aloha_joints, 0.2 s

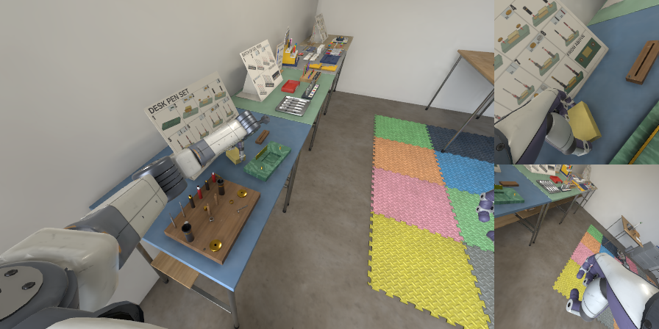R joints 137 76 -126 129 75 -68 56, 470 -300 1012, 0 1 -100, 100 1 0, 11, tips 18 28 107, 18 66 108, 6 43 74, -10 41 66, -21 39 59. L joints 62 24 -53 55 19 -87 81, 724 333 806, 0 -1 -100, -50 -87 1, 48, tips 15 -2 125, 16 -87 123, 6 -43 70, -10 -40 62, -21 -40 55. Torso joints 631. Head 22 42. Camera 127 32 1349, 68 28 -67, 38 -92 0
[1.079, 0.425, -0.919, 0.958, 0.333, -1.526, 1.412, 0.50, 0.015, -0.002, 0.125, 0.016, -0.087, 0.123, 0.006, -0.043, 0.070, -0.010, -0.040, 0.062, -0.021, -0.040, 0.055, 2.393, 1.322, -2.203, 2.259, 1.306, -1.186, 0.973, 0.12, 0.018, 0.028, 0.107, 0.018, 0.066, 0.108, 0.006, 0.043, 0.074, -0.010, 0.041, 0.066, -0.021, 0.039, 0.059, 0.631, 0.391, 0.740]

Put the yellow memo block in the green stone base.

[1.079, 0.424, -0.919, 0.958, 0.333, -1.526, 1.413, 0.35, 0.016, -0.028, 0.124, 0.017, -0.064, 0.119, 0.006, -0.043, 0.067, -0.010, -0.040, 0.060, -0.020, -0.040, 0.054, 2.393, 1.321, -2.203, 2.259, 1.306, -1.186, 0.973, 0.12, 0.018, 0.028, 0.107, 0.018, 0.066, 0.108, 0.006, 0.043, 0.074, -0.010, 0.041, 0.066, -0.021, 0.039, 0.059, 0.631, 0.390, 0.740]
